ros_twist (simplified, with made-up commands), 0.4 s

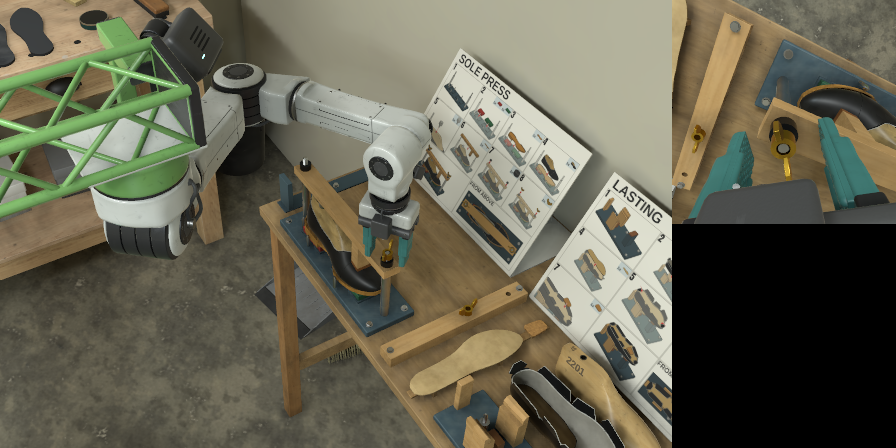R 726 -46 186, 0 0 -100, -59 81 0, 54. Base. Camera 112 -933 1302, 36 62 -70, 87 -50 0

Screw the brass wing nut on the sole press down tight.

twist: {linear: {x: -0.071, y: -0.013, z: -0.001}, angular: {x: 0.00, y: 0.00, z: 0.22}}
gripper: {position: 0.054}
cmd_vel: {linear: {x: 0.000, y: 0.000}, angular: {z: 0.000}}
